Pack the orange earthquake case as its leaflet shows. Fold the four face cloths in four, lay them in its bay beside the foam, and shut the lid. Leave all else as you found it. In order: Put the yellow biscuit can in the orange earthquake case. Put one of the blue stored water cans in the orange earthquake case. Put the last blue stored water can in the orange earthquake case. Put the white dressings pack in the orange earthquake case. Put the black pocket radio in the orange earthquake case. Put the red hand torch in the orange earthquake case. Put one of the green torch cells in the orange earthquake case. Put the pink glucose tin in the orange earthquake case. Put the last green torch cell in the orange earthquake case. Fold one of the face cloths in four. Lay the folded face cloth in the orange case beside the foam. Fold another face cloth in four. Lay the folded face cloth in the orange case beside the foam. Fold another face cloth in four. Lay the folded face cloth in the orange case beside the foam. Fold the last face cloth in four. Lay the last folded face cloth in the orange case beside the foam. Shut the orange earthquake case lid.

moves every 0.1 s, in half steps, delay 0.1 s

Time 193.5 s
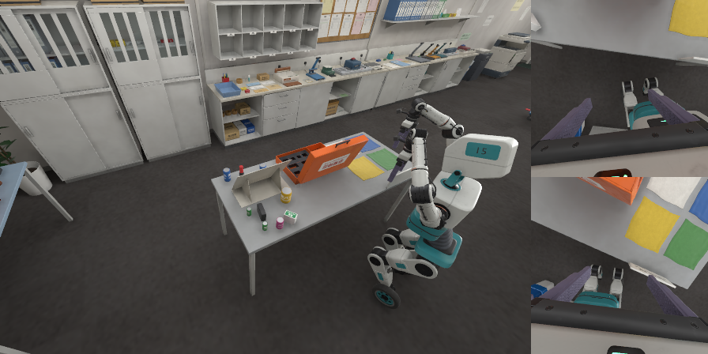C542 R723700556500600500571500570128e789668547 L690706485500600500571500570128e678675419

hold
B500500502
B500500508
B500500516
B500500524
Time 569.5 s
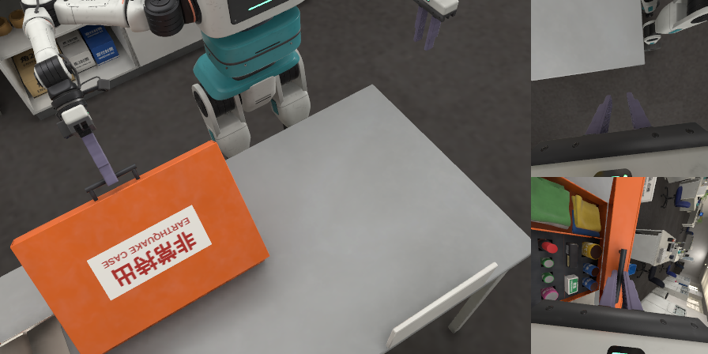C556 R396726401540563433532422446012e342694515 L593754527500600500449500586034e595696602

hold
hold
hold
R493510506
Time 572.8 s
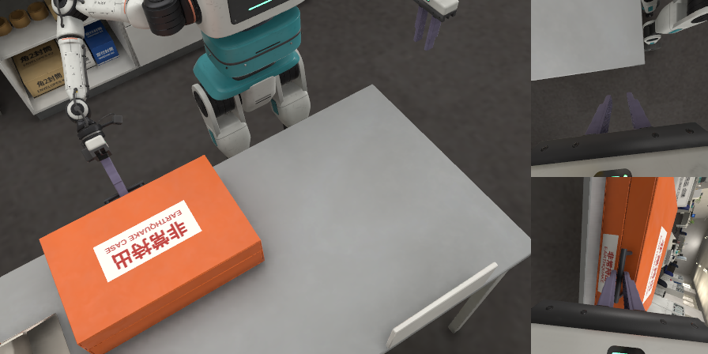C556 R378790431542557429529418451025e348710541 L594754527500600500449500586034e595697602

R498494507
R493486512e500476508
R488482519e499462502
R487480524e496448501
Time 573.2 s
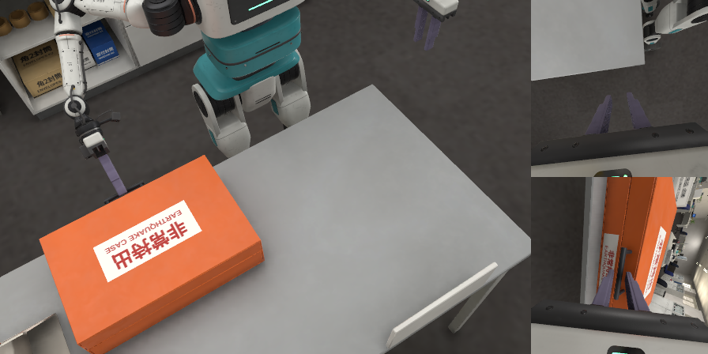C556 R377788433542558430530418451026e348707542 L593754527500600500449500586034e595697602

R486480526e500446500
R490486517e500466500
hold
hold
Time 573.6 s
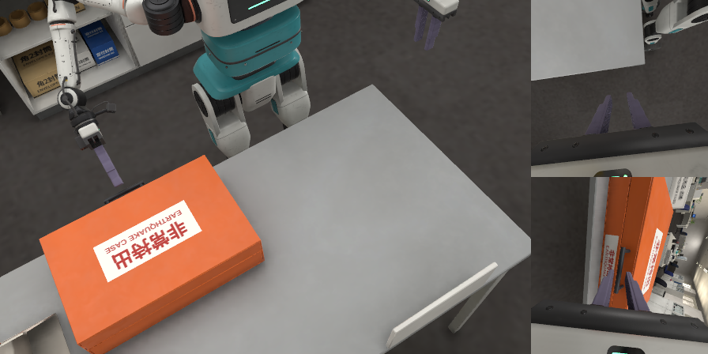C556 R374784437542558430530418451026e348697542 L594754527500600500449500586034e595696602

hold
R494490500505500503540 L500500500500500500540
R488476501510500506540 L500500500500500500540
R482466500516500508540 L500500500500500500540
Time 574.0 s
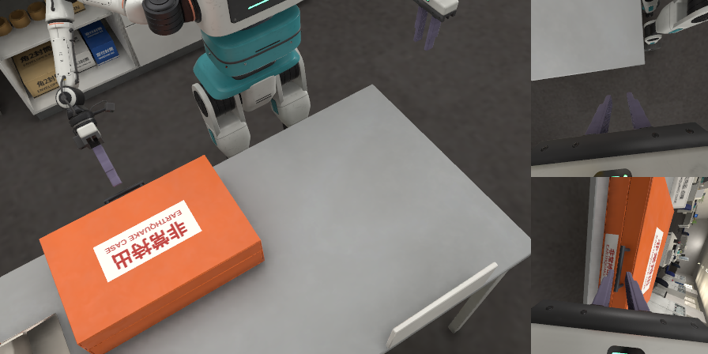C556 R373783437541560431531420449029e348695541 L593754527500600500449500586034e595696602

R477458500519500512540 L500500500500500500540
R477452498522500515540 L500500500500500500540
R476446496524500515540 L500500500500500500540
R476444494524500515540 L500500500500500500540
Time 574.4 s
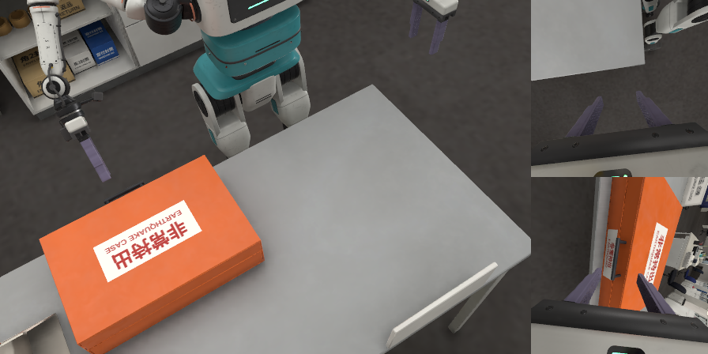C556 R368773437534574442538432437091e349673531 L593754527500600500449500586087e595696602

R477444491524500515526 L500500500500500500531
R479448489524500515500
R483454488522500513500
R489464488517500510500
